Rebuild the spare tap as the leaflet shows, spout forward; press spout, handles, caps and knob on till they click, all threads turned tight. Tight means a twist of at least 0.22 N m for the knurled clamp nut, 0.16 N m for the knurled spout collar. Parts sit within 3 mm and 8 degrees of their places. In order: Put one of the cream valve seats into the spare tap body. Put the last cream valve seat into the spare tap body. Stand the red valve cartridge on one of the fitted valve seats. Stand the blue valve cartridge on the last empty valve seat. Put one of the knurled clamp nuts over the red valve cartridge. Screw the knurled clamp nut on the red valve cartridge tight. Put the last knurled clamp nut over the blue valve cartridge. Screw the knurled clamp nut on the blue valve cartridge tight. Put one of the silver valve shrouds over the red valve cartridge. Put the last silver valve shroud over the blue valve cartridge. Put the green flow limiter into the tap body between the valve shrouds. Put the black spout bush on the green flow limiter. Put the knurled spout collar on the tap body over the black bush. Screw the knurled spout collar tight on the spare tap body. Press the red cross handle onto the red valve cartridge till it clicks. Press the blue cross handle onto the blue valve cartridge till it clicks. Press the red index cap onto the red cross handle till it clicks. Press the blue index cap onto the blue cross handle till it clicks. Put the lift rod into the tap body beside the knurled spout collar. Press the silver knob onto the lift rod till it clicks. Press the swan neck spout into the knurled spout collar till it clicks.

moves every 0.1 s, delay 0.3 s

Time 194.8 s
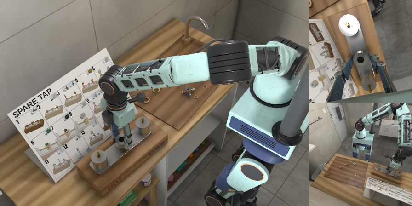C550 R469754424500600500567500426054e539639395

R500499500500445500500
R500499500500444500500
R499500500500444500500e497490515
R499500500500444500500
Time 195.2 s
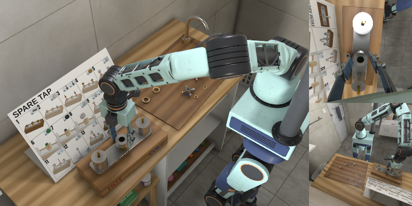C550 R470754424500600500593500464054e539637397

R500500499500443500500
R500499500500444500500
R500500500500444500500e497491517
R500500500500444500500
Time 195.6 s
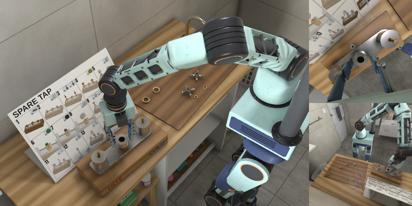C550 R469754424500600500592500538054e537632404

R500500500500443500500
R500500500500444500500
R500500499500444500500e497494517
R501500499500443500500
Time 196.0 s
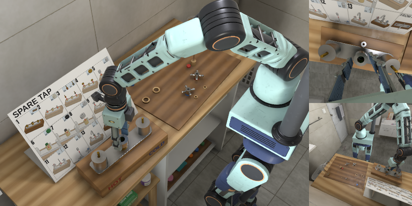C550 R469754424500600500520500598054e536627413

R501500500500444500500
R500500501500444500500
R500500500500444500500e497498517
R500500500500444499500
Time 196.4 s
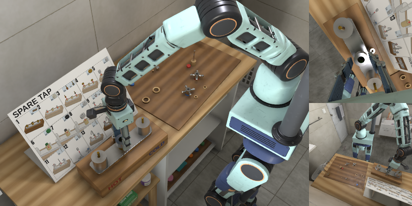C550 R470754423500600500438500578054e535624421

R501500500500445499500
R500500500500444500500
R501500500500444500500e497498517
R501500500500444500500
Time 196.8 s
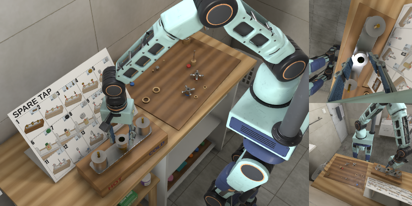C550 R470754423500600500400500504054e533623429

R500501500500444500500
R500501501500448500478
R500500501500468500500
R501500500500489500500
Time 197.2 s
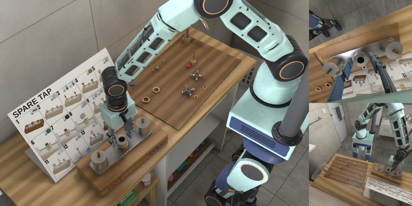C550 R470754423500600500432500426054e532622438

R501500500
hold
hold
R501500500500505499500
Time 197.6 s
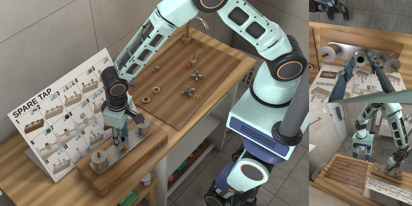C550 R470754423499600500467500406044e531623443

R501500500500525499500e502500489
R501500500500546500500
R501500499500556500500
R501500499500558500500e503500479
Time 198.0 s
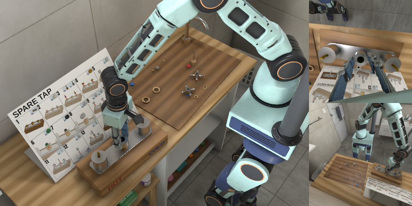C550 R470754423500600500459500409043e531623443

R501500499500558500500
R501500499500558500500
R500500499500558500500e504502479
R500500499500558500500
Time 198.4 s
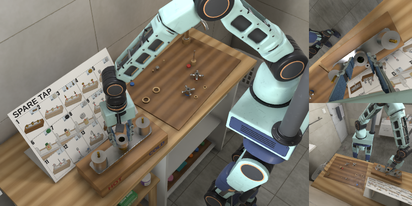C550 R470754424500600500405500469043e532622435

R500500499500558500500
R500500499500557500500e505504478
R500500499500558500500
R500500499500557500500
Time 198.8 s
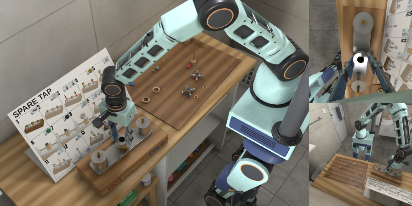C550 R470754424500600500416500554043e533623427

R500500499500557500500
R500500500500557500500e504508479
R500500500500558500500
R500500500500557500500
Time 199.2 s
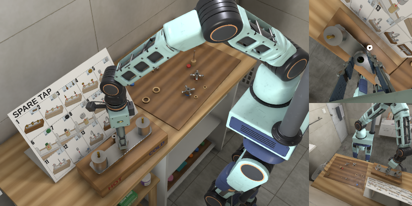C550 R469754424500600500488500599043e535625418

R500500500500558500500
R500500500500557500500e504511479
R500500500500557500500
R500500500500555500500
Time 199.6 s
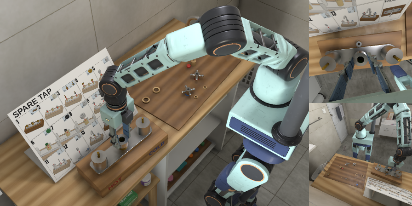C550 R469754424500600500561500579043e537629410

R500499500500542500500
R500499500500527500500
R500499501500515500500
hold
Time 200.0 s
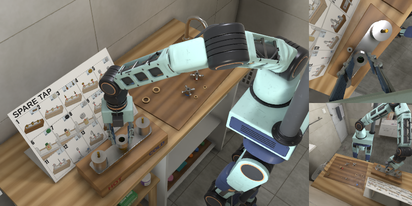C550 R469754424500600500600500499044e538633402

hold
R500500501501505500500
R500500501501508500500
R500500501500506500500
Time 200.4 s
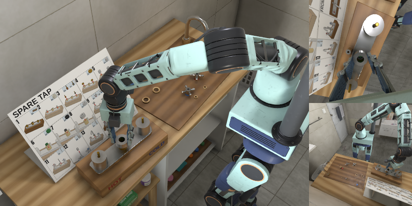C550 R469754424500600499598500482044e538635400

hold
hold
R500500501501508500500e501504494
R500500501501514500500
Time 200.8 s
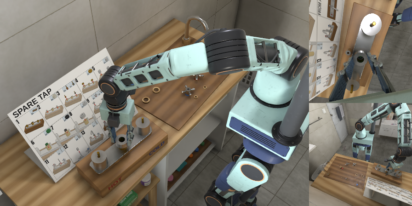C550 R469754424500600500597500475043e538635399

R500500500500510500500
hold
hold
R500500499500502500513
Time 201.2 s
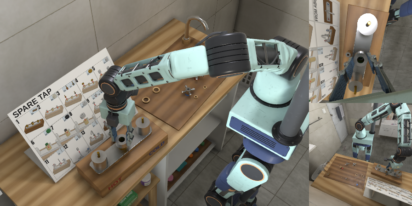C550 R470754425500600500593500464043e539636398

hold
hold
R500500500
R500493501
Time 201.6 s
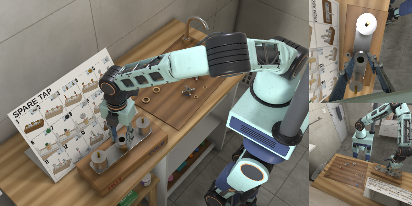C550 R469754424500600500593500463047e539636398

R500482502
R498477513500499500500
R494482532500498500500
R494491547500496500482e487497521
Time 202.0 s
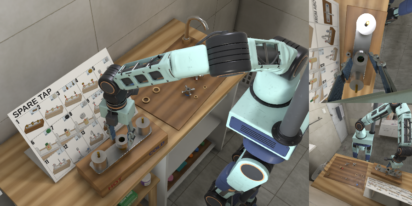C550 R469753425500600500593500462056e539636398

R499499551500493499500e485499523
R508503549500490500500e488495525
R518505547500487500500e493489525
R526506545500486500500e498487524
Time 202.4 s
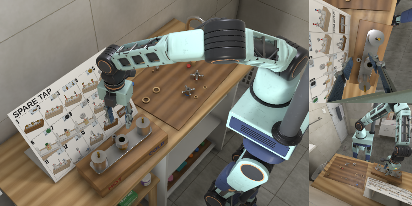C550 R468745440500600500594500467049e537632404

R531506542500485500500e501485523
R534506539500485500500
R536506537501485500500
R538506536501485500500
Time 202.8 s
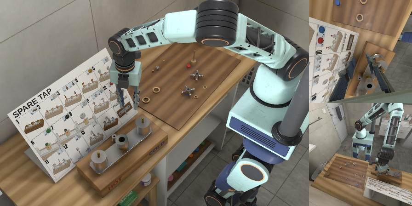C550 R476748460500600499599500486038e534628415

R538505535500485500500
R539505535500485500500e505489528
R538506535500486499500
R539506535501486499500
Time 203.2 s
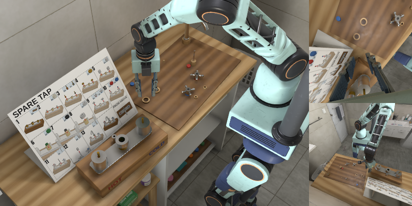C550 R493750477500600500600501510038e535621427

R538505535501485500500
R539506535500485500500
R539506536500485500500
R538506536501485500500e506498533
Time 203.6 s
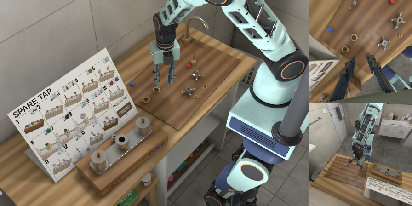C550 R510753492500600500595500531038e538616441

R539505535501487499500
R538506534500490499500
R537509533500492500500
R532512529501495500500
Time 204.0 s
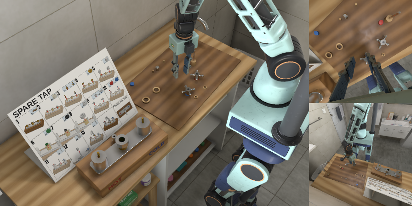C550 R525755506499600500587501550038e541613457

R522516520
R512517511
R505515505
R501509502
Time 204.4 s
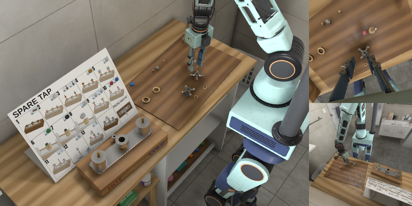C550 R541759520499600499580501560038e545615473

hold
R499500499
hold
hold
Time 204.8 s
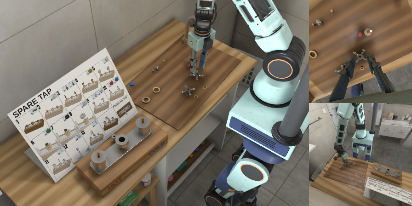C550 R544765523500600500580500560038e544618480

R500509499500499500500
R500516498
R500516498500499500500
R500511499
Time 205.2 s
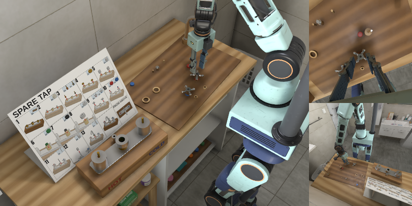C550 R544766523500600500580500560038e544618480

R500505500
hold
R500500500
R500500500500500500473
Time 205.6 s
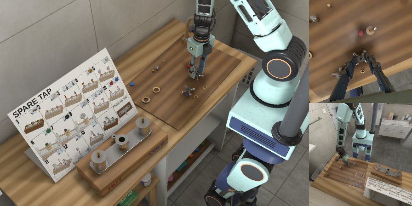C550 R544772522500600500579500562038e543622485

hold
hold
hold
hold
hold
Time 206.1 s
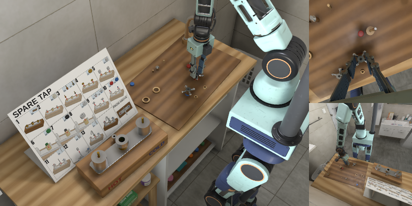C550 R544772522500600500579500562025e543622485

hold
hold
R497488497
R492476493e498487472
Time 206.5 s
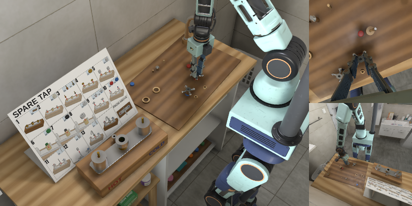C550 R544772522500600500579500562021e543622485

R479472484500499500500
R465476474500497499500
R458481469500495499500
R457485468500493500500
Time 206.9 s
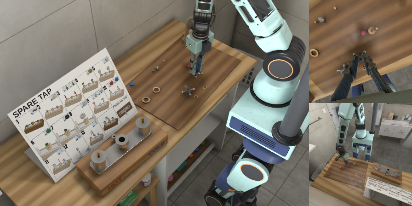C550 R541765520499600500579500562021e543619480

R456487468500491500500
R456488468499490500500
R456488468499489500500e496501471
R456487468500488501500e497502472
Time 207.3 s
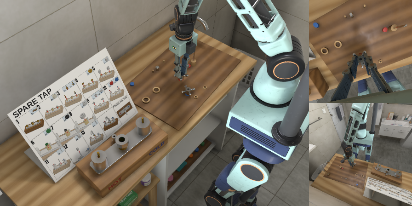C550 R525758508500600501574500567021e540615461

R457487465500488501500
R459487463499488500500
R461487463499489500500
R462487461500489501500
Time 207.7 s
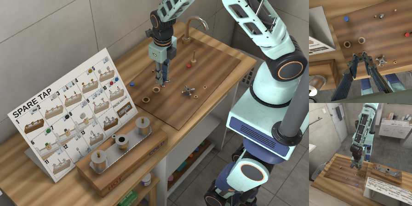C550 R503751492500600500560500580021e539615448

R465487459500488501500e500504478
R467487457500488500500
R469487456500488500500
R471487454500488501500
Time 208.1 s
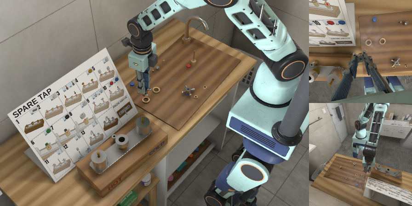C550 R486746475500600500545500589021e539616438

R475488452499489501500
R476488451499489500500
R477488451500488500500e499507481
R478487451500489500500e499508480
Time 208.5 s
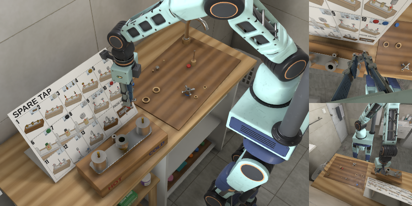C550 R473740455500600500528500596021e539618429

R479487450500490500500e498509483
R478488451499491501500e496510485
R478489451499493501500
R479491453500495500500
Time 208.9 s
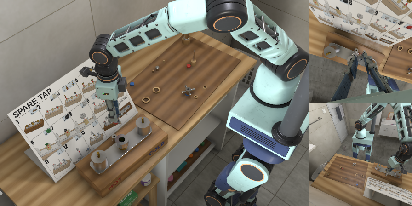C550 R463734433501600501511499599021e538621421

R483500462500497500500
R488509472
R494512485
R498511496
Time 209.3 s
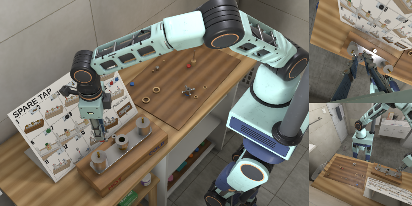C550 R454730412501600501501499600021e536627414

R500507501
hold
R500500500
hold
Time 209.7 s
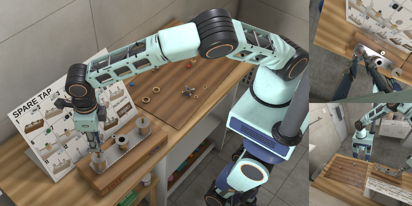C550 R451735407500600500501500600021e532632411

hold
R500501499500501500500
R500502498
R500503499
R500504500
R500504500
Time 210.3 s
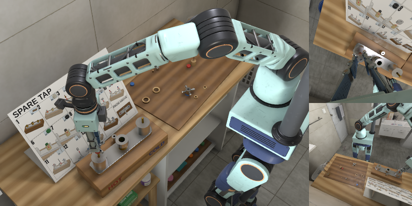C550 R451736407500600500502500600021e532632411

R500504500
hold
hold
hold
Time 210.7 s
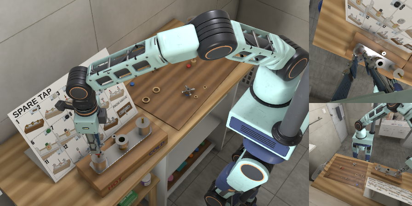C550 R451737406500600500502500600021e532633411

R500504500
R500508500
R500510500
R500510500
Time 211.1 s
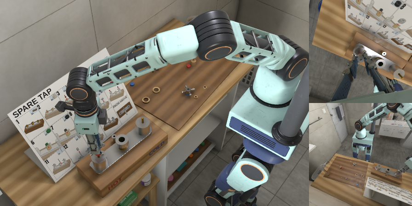C550 R451738406500600500502500600021e532633411

R500510500
R500510500
R500514500500501500500
R500517500
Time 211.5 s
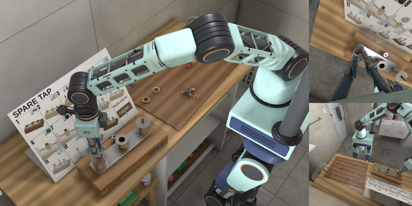C550 R451742406500600500502500600021e531635411

hold
hold
R500509499e499505496
R500503499e501502496
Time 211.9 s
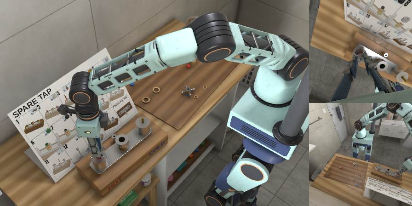C550 R451742406499600500503500600022e530635411

R500500499
R500498499
R500497499
hold
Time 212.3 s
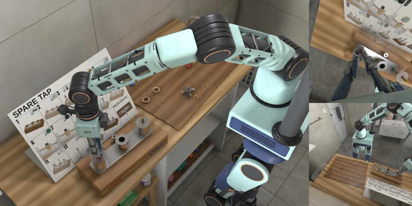C550 R451743406499600500503500600021e531635410

hold
R500497500500500500513
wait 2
R500501500
hold
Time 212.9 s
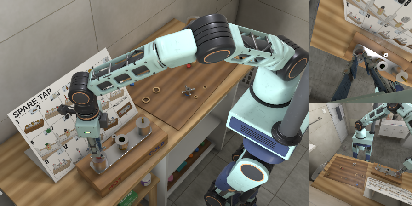C550 R451742406500600500503500600021e531635410

hold
R502495504
R504485509
R510484522500500500503
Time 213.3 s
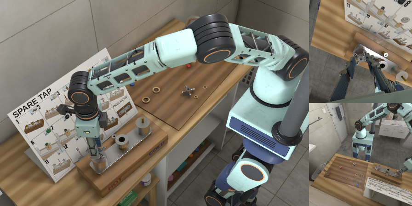C550 R451742406500600500503500600035e531635410

R517492538500501500500
R520501548500503499500
R521506551500504499500
R522509550500505500500e505488515
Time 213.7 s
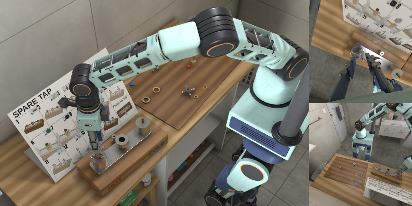C550 R453737411499600500503500600037e533630412

R523510549500506500500
R524510548501507499500
R525510548501507499500
R528510546500507500500
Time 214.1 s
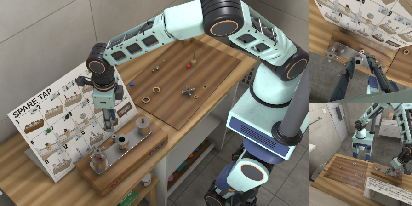C550 R461739430500600499507501600038e537622421

R531510544500507500500
R534511543501507499500e504493516
R536511540501506499500e504494515
R538510537500506500500e505492517
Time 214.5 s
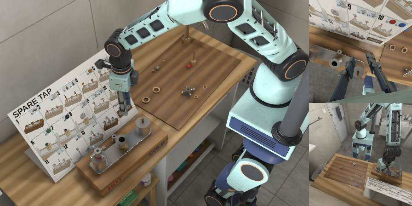C550 R472743451500600500518500598038e538618429

R541510536500507500500
R543510533500507499500
R545510530500507499500
R546510529501506500500
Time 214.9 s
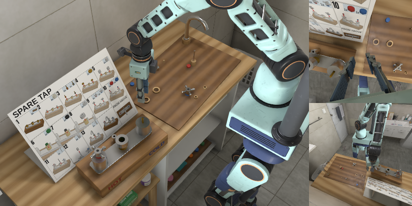C550 R490748472499600500529501596038e540615438

R546510528501506500500
R546511528500505499500
R545512527500504499500
R538515523e501503526
